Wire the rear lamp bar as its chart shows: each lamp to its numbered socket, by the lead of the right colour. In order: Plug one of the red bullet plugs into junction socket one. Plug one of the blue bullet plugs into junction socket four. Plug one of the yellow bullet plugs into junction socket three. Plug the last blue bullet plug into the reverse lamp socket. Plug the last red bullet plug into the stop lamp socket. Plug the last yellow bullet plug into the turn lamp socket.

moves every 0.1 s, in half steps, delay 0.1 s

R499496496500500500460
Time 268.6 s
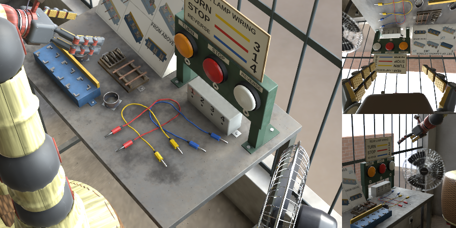C552 R447753513573553543445508583132e430658404

R505502494496502501460
R514510492490508503460
R522520491483514505500
R528528490476518509460
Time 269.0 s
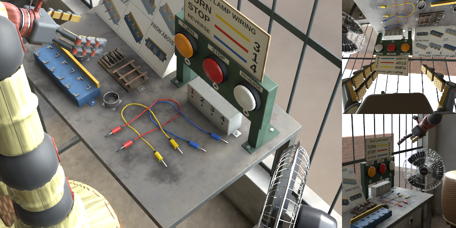C552 R448754513573555539447510584129e429658405

R530534487472518512460
R529536485473516514460
R525536484474516518460
R519536486475516520460
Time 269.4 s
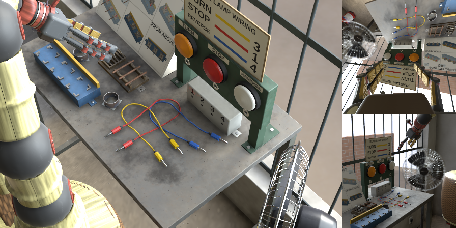C552 R455763511571569516457525587091e428659414

R515538487475514522460
R512538490476512524460
R510538493478510525500
R507538494479510529500
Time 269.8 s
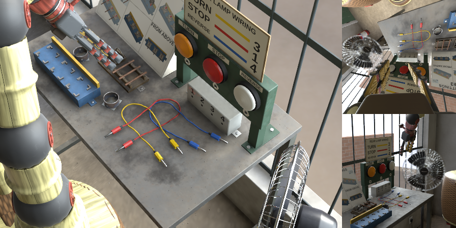C552 R458772509559581495461534586054e428660424

R503536497482508530500
R502534501484506532500
R501532504489506534500
R500530508492504536500
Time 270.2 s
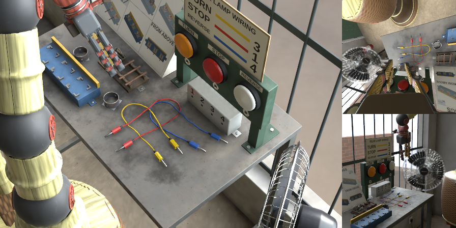C552 R459779510541589482458536583037e432662434

R500528513496502535500
R500526515498502536500
R499522519501502537500
R502520522505500536500
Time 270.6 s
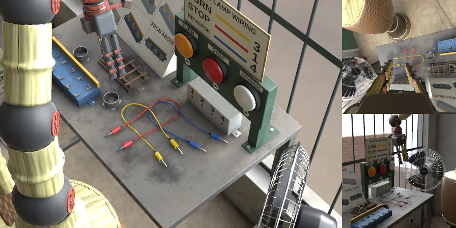C552 R460787513512596476451527583037e437665441

R503516524508498535500
R505512525510498535500
R505508525513498530500
R506506519511500524500
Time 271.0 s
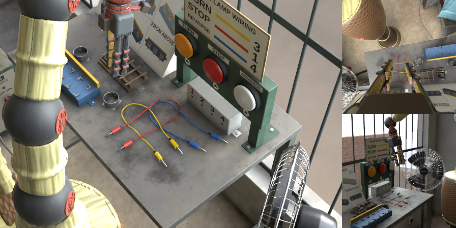C552 R461791520487597481445509583037e445668446

R503500512508500514500
hold
hold
hold
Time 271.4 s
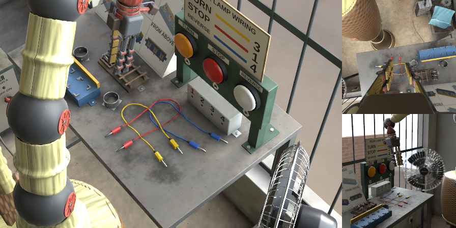C552 R462792522479597486444500583037e448669448

hold
hold
hold
hold
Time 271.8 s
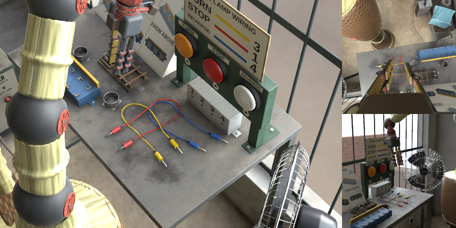C552 R461792522479597486444500583037e448669448

R498494494
R498494492
hold
hold
hold
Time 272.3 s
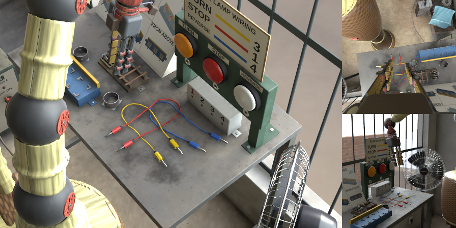C552 R461791522479597486444500583037e448669447

hold
R499504496e503512510
R499514496e503522510
R499524496e503532510
R499530496e503540510
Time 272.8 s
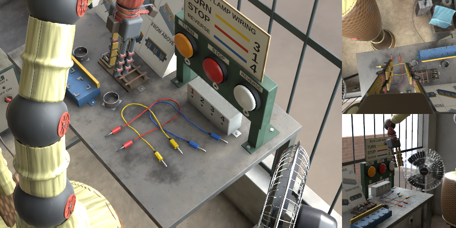C552 R461794522479597486444500583037e448671447

R499540496e503546512
R499548496e504548513
R499542498e503546512
R499538498e503546512
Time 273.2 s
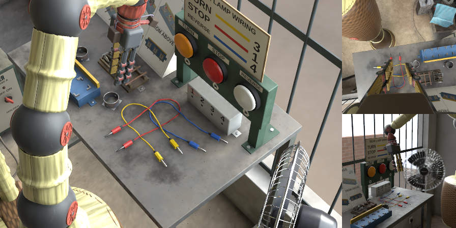C552 R461804522479597485444500583037e448679448

R499534496e502544508
R499536496e502544508
R499536496e503544510
R499536496e503544510
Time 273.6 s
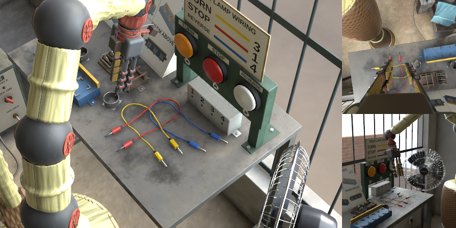C552 R461812522479597486444500583037e448687448

R499536496e503544510
R499534498e503544510
R499534498e503544510
R499534496e502544508
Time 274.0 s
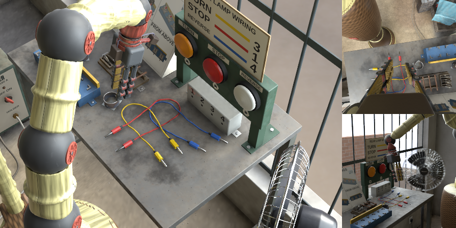C552 R461820522479597486444500583037e448696448

R499534496e502544508
R499534496e502544508
R499536498e505544509
R499536498e505544509
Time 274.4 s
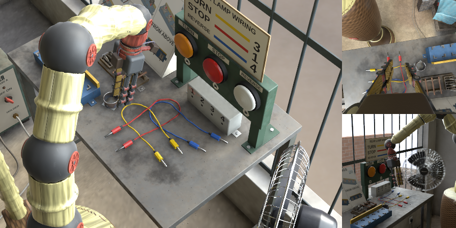C552 R461829522479597486444500583037e448704448

R499534498e505544509
R499536496e502544508
R499536496e502544508
R499536496e505544509
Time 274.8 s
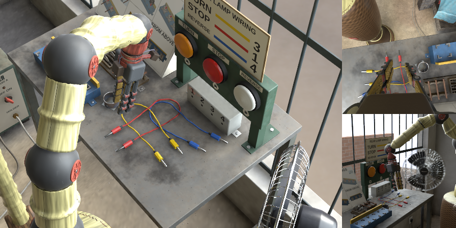C552 R461836522479597486444500583037e448713448

R501534496e505542509
R501532496e504542507
R499534498e502544508
R499536498e503544510
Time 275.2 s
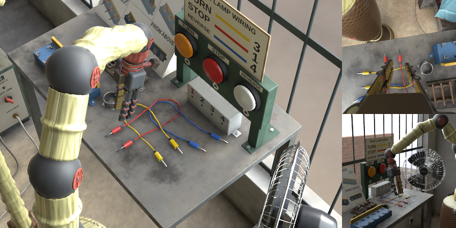C552 R461845521479597486444500583037e448721448

R499536498e503542510
R499530496e502540506
R499522496e501538502
R499512496e501528504
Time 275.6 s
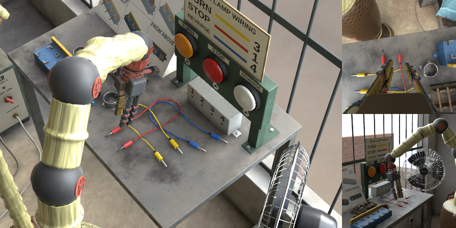C552 R461853522479597486444500583037e448729448

hold
hold
R499498498
hold
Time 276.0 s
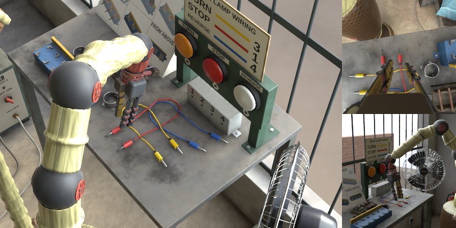C552 R461854521479597486444500583037e448732447

hold
R495506497500498500492
R491516498
R487532498501494502500
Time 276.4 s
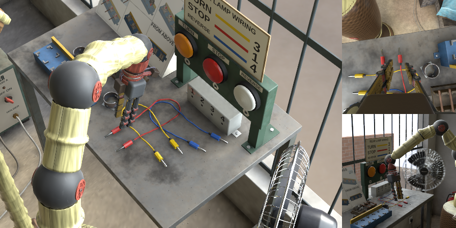C552 R461856522479597485444500583037e448732448

R485540498501492502500
R486538496
R490526495
R494514493
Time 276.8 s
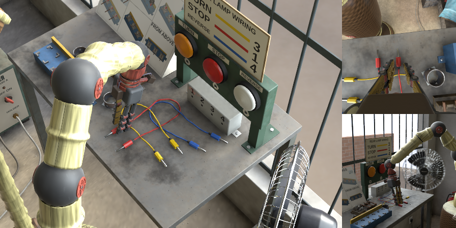C552 R458864522479596484441500580029e448735452

R496508495
hold
R497506497500498500471
hold
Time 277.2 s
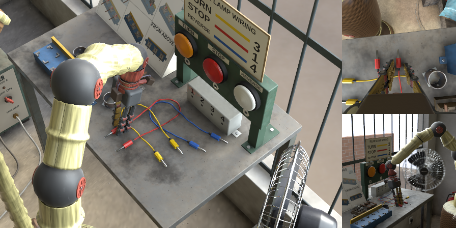C552 R458865521480597485441500580029e448735452

R497506497501500502500
hold
hold
R497506497
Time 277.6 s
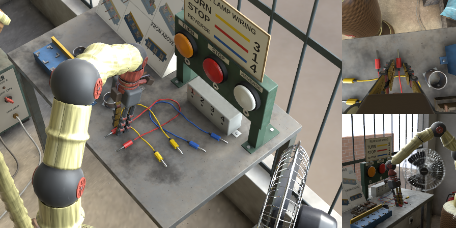C552 R458865521480597484440501580024e448735452

hold
hold
hold
hold
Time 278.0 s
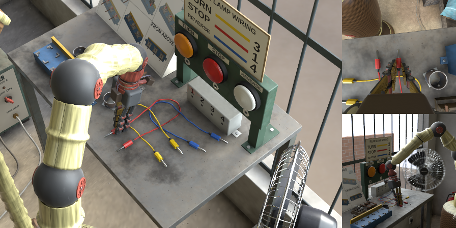C552 R458865521480597485441501580015e448735452

hold
hold
R498492499
R498478499501502502500
R506458498506514500500
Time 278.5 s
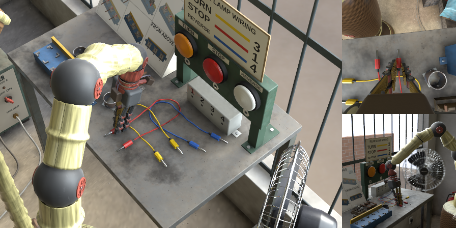C552 R458864521479597485440500580015e448735452

R514448498514528498500
R520456496520538498500
R520474496523542499500
R521486500523544499500
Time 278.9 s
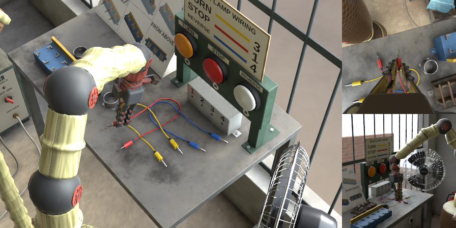C552 R460856521478598497456493589014e447730442

R519488501521544502500
R518488499521542502500
R520490498524542503500
R520494498523544506500
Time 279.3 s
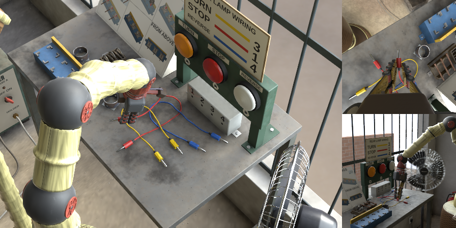C552 R465854522480595523490475596014e445726431

R523494499521546508500
R526494503514552512500
R528494504507556517500
R529496506500560521500
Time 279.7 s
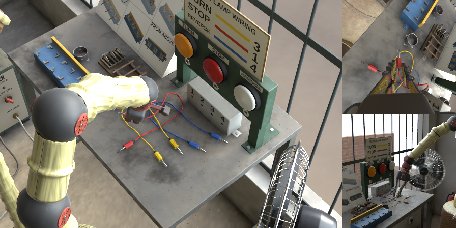C552 R470854522484590540522463590014e444725423

R531496505496562522500
R531496505496562520500
R531496505497562520500
R529498506497562518500
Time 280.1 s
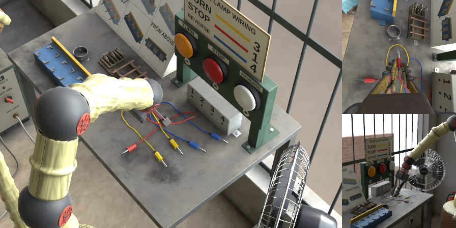C552 R476853524489589545565472571014e445725423

R529498506497562518500
R529496506499562517500
R529496506500564515500
R529496506500564513500
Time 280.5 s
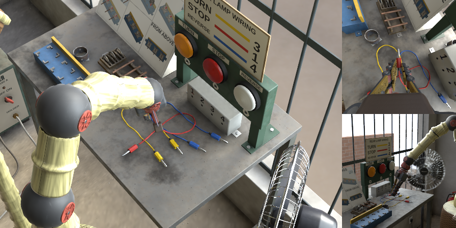C552 R484854526500588547595485528014e446724425

R527498507498562513500
R525498507496558514500
R526498509496556514500
R526498509493556512500
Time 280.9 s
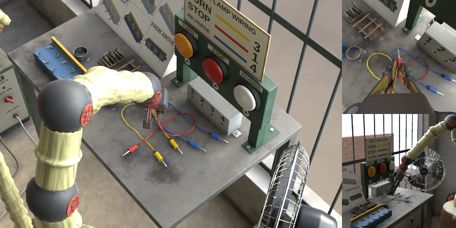C552 R489854528511590542599495485014e446724428

R525498507491558511500
R528498508489560512500
R528500510488558510500
R533504513490554507500
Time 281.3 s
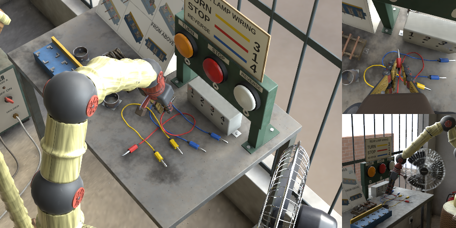C552 R495854530517594531587501450014e448725434

R536508514491548505500
R531510512493530504500
R521510508498512501500
R509504503
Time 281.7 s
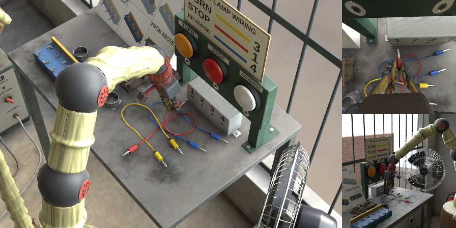C552 R502856534520596518566500425014e452729444

R502498499502500499500
hold
hold
hold
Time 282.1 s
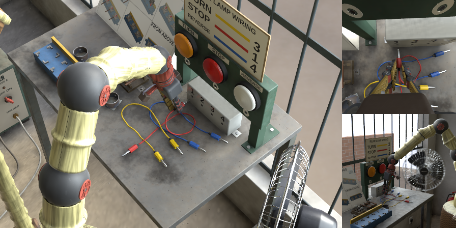C552 R503857535521596518565500424014e453730445

hold
R501494504
R505490511500502500500
R510492512
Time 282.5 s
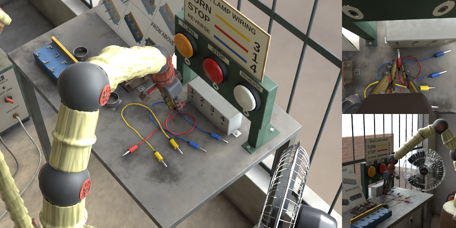C552 R503857536521596518565500424014e453730445

R511496509
R512498507502500499500
R513496509
R518496511
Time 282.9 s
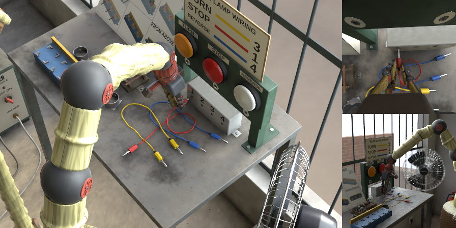C552 R506856538521596518565500424015e454731447

R515498510
R516496512
R519496513
R522496517
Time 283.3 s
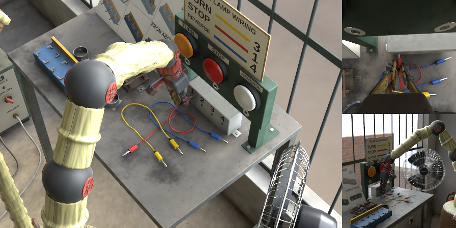C552 R508857540520596517565500424015e456733449

R524498518
R524498518
hold
R505498503
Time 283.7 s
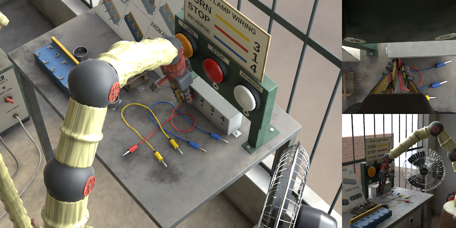C552 R511856542519597517565500424015e458735452

R502496501
R502496499
hold
hold
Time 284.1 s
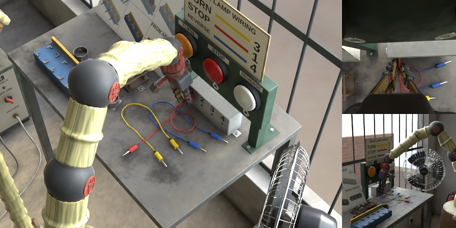C552 R511857542520596517565500424015e458734451

R502496499501500498514
hold
hold
hold
hold
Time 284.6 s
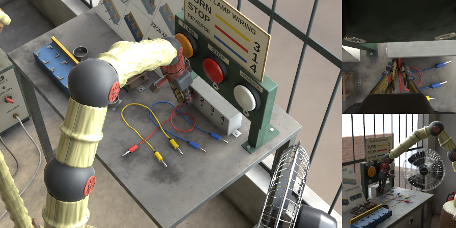C552 R511857542520596517565500424015e458734451

hold
hold
R499494496
hold
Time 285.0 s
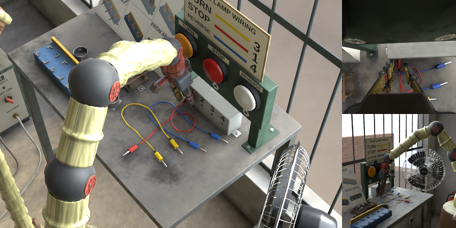C552 R511857543521596518565500424029e457734451

hold
R496484495
R490470488502502499500
R488452474508512498500
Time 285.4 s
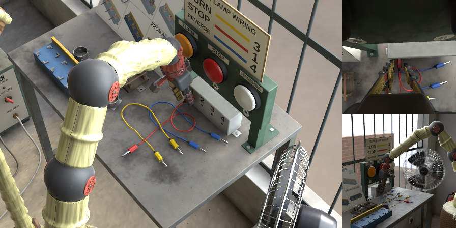C552 R511855542521596518565500424029e457734450

R491446463513526496500
R501460460521538494500
R513484459527546492500
R523504458524554497500
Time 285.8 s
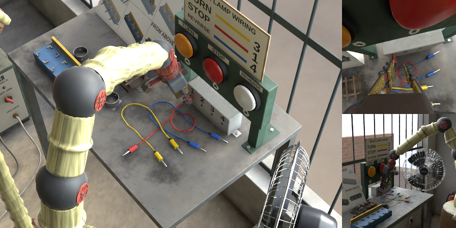C552 R510847536527593523551506414029e452728440

R527510458520562503500
R528520460517564508500
R524528462515564508500
R523528464509562510500
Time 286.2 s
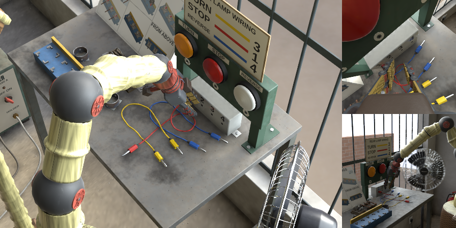C552 R516851527537590523504523403029e451727436

R526520467502560512500
R526514469494552516500
R523508472489544518500
R524506470486538517500
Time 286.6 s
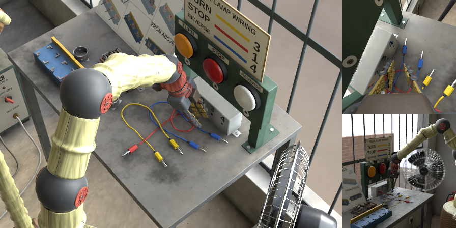C552 R521855520534594507462521410029e455730440

R528506467485530513500
R524504470492516507500
R518500476
hold
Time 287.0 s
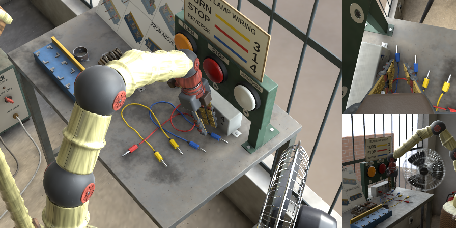C552 R527857515527596494445510417029e461733445

R500496494
hold
hold
hold
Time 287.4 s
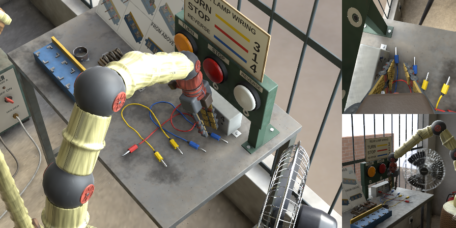C552 R527857514527596494446510417029e461733444

hold
R508506500500502500494
R515518502
R515530502
R512532498
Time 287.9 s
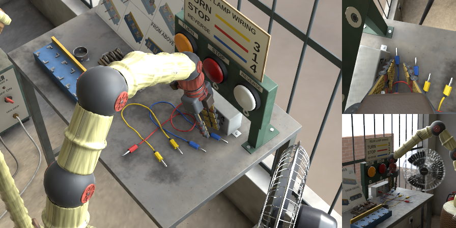C552 R528858514527596494445510417029e463734446

R507524496
R503512495
R501502498
hold
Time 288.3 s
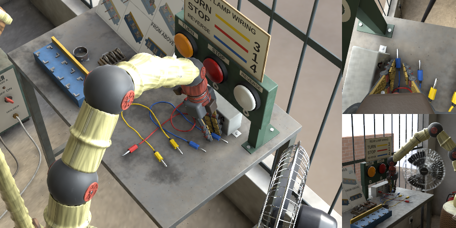C552 R531865514527596494445510417023e465736448

R499500498
R499500498500500500490
R499500498500500500490
R499500498500500500490
hold
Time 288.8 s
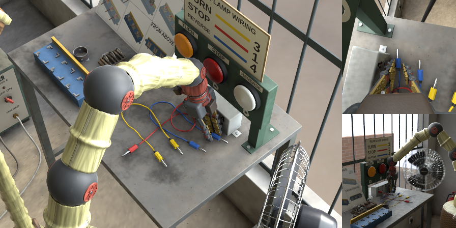C552 R531865514527596494445510417023e465736448

R499500496500500500490
R496500495498500501483
hold
hold
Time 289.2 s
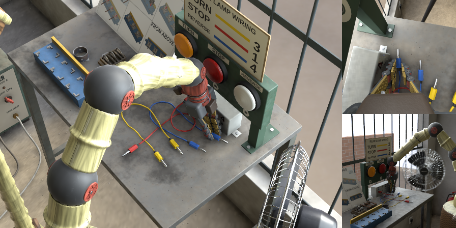C552 R531865514527596494445510417015e465736449

R499500496500500500500
hold
hold
hold
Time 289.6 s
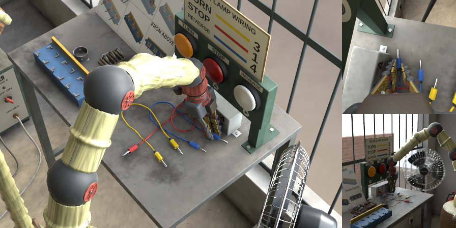C552 R531865514527596494445511417015e465736449

R493490492
R490480488500498500500
R488472489507486494500
R488472489511474488500
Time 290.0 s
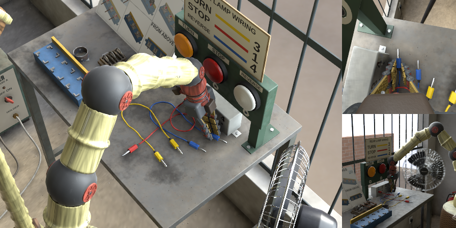C552 R530863513528596495446511416015e464735447

R490478488512466486500
R493484490512462484500
R493488490508456483500
R492486488500450485500
